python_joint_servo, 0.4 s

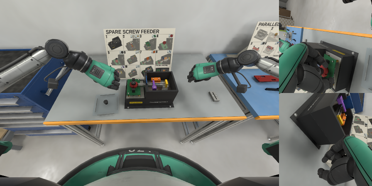R joints 42 78 -50 108 103 -51 -81, 463 -292 1013, 43 -7 -90, 3 100 -7, 6, tips 15 32 124, 15 62 126, 7 44 74, -9 40 66, -22 39 60. L joints 46 62 -46 124 97 -69 -81, 386 120 1067, 45 -16 -88, 50 86 10, 13, tips 15 -27 124, 15 -67 126, 7 -43 74, -10 -40 66, -21 -39 60. Torso joints 364. Base. Head 0 52. Camera 86 0 1413, 59 0 -80, 0 -100 0
right.servo_j([0.733, 1.366, -0.865, 1.883, 1.804, -0.883, -1.411])
right.gripper.move(0.006)
right.move_thumb(0.015, 0.032, 0.124)
right.move_index(0.015, 0.062, 0.126)
right.move_middle(0.007, 0.044, 0.074)
right.move_ring(-0.009, 0.040, 0.066)
right.move_little(-0.022, 0.039, 0.060)
left.servo_j([0.809, 1.084, -0.800, 2.159, 1.696, -1.201, -1.409])
left.gripper.move(0.013)
left.move_thumb(0.015, -0.027, 0.124)
left.move_index(0.015, -0.067, 0.126)
left.move_middle(0.007, -0.043, 0.074)
left.move_ring(-0.010, -0.040, 0.066)
left.move_little(-0.021, -0.039, 0.060)
torso.move(0.364)
base.move(0.000, 0.000, 0.000)
head.move(-0.001, 0.907)

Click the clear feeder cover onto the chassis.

right.servo_j([0.732, 1.365, -0.866, 1.882, 1.803, -0.882, -1.412])
right.move_middle(0.006, 0.044, 0.073)
right.move_ring(-0.010, 0.040, 0.065)
left.servo_j([0.664, 1.165, -0.829, 1.950, 1.893, -1.245, -1.922])
left.move_ring(-0.010, -0.041, 0.066)
